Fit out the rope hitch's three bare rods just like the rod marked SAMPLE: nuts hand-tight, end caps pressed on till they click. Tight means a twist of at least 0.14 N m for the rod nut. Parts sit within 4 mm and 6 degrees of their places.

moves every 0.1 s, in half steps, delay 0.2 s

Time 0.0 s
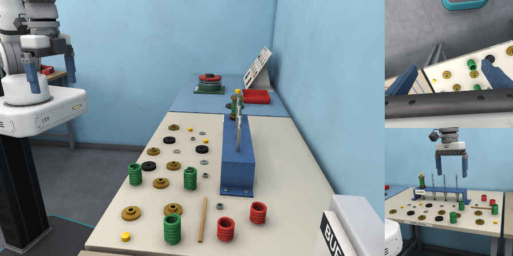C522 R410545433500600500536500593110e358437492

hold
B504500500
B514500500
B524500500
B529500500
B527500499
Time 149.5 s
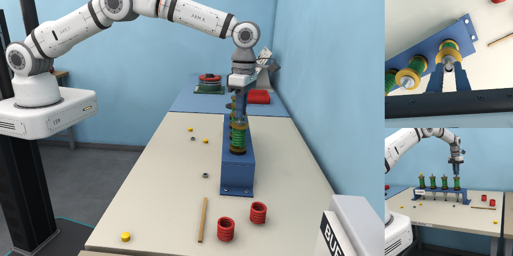C522 R536571451500600500450500413018e448493476

R498512499500504500500
R497508501500532500500
R499502502500566500500
R500500500500592500500
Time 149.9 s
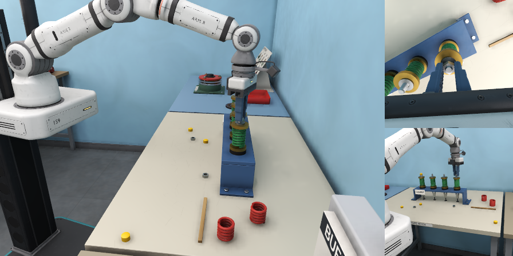C522 R536573451500600500448500415018e448494476

R500500500500606500500
R500500500500612500500
R500500500500614500500
R500500500500612500500
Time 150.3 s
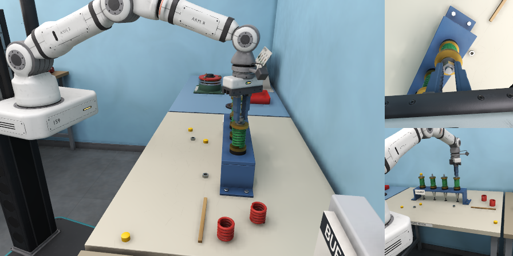C522 R536573451500600500406500465018e448494475

R500500500500612500500
R500500500500614500500
R500500500500614500500
R500500500500614500500
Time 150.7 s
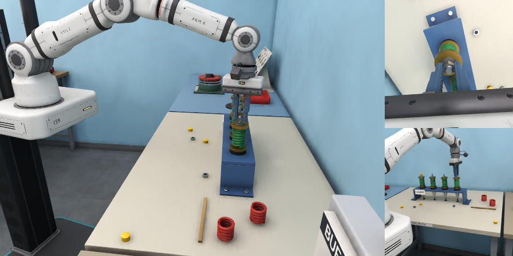C522 R536573451500600500409500542018e448494475

R498500499500614500500
R498500499500614500500
R498500499500612500500
R498500499500612500500
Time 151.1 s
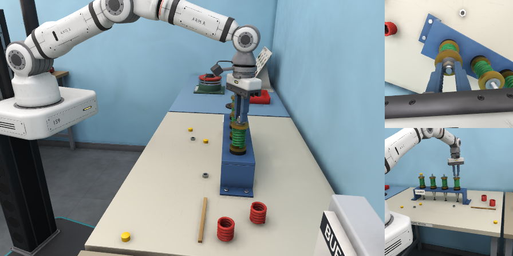C522 R536573451500600500467500595018e448494475

R498500499500614500500
R497500501500614500500
R497500501500614500500
R497500501500614500500
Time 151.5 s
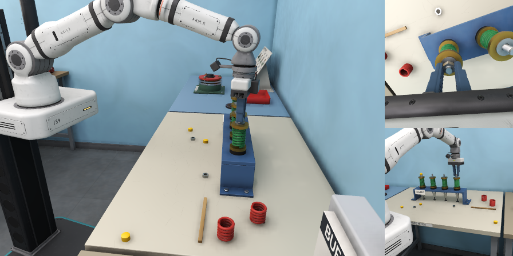C522 R536574451500600500545500589018e448494475

R497500501500614500500
R497500501500612500500
R497500501500612500500
R499500502500614500500
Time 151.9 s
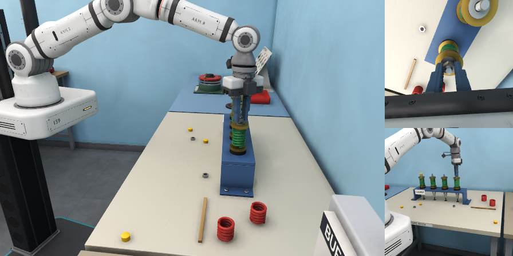C522 R536574451500600500595500530018e448494475

R499500502500614500500
R499500502500614500500
R499500502500614500500
R499500502500614500500
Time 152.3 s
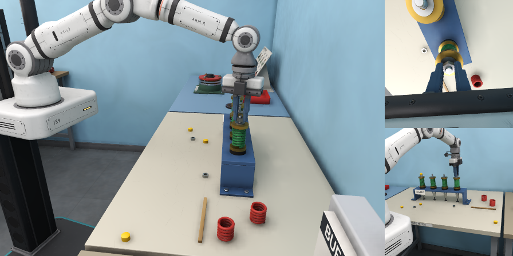C522 R536574451500600500588500452018e448494475

R499500502500610500500
R499500502500602500500
R499500502500586500500
R500500500500554500500
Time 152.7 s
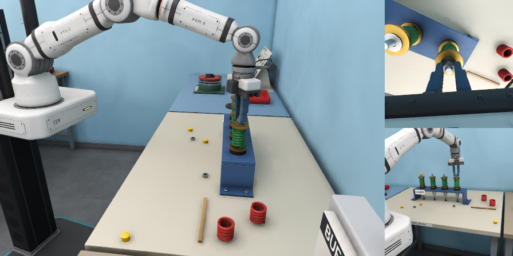C522 R536574451500600500528500404018e448494475

hold
hold
hold
R500500500500500500515
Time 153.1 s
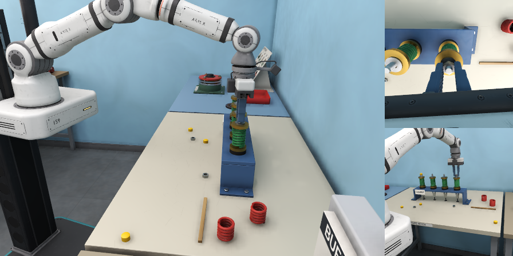C522 R536574451500600500497500400018e448495475

R500500500500500500510
hold
hold
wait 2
R497498501500482500500
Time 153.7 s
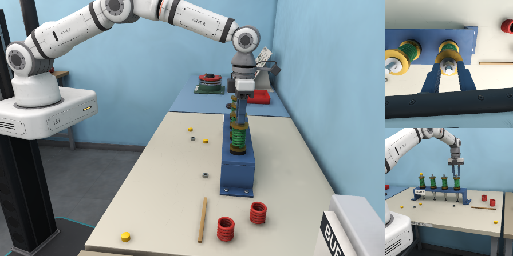C522 R536574451500600500496500400028e448495475

R500496500500452500500
R500496500500422500500
R500498500500404500500
R499500502500394500500
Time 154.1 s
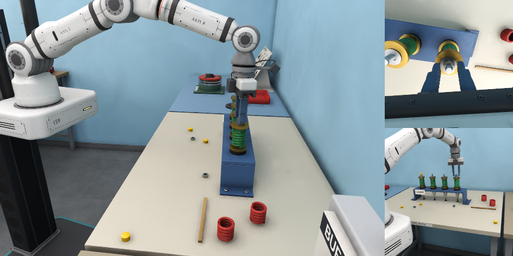C522 R536573451500600500518500402028e448494475

R500500500500390500500
R500500500500390500500
R498500499500390500500
R498498499500390500500
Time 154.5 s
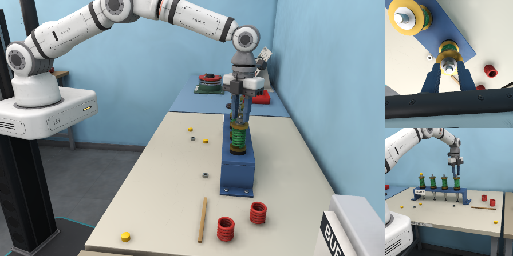C522 R536573451500600500580500440028e448494476

R500498500500390500500
R500498500502390501500
R500500500502390501500
R500500500500390500500
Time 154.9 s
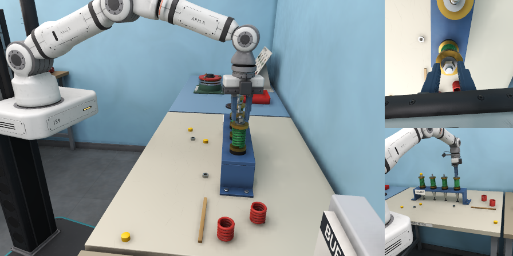C522 R536573451500600500599500513028e448494476

R499500502500390500500
R499500502500390500500
R500500500500392500500
R498500499500392500500
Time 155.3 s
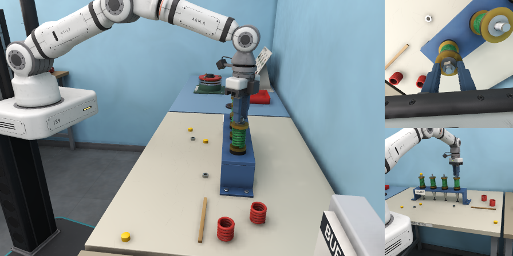C522 R536573451500600500561500579028e448494475

R498498499500390500500
R500498500500390500500
R500498500500390500500
R499500502500390500500
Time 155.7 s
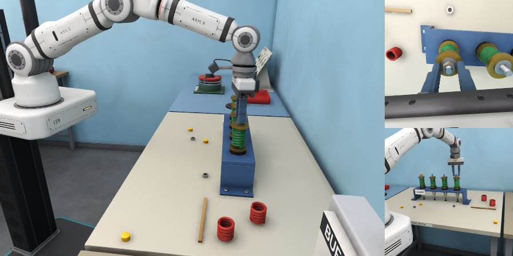C522 R536573451500600500489500599028e448494475

R499500502500390500500
R500500500500390500500
R500500500500390500500
R498500499500390500500
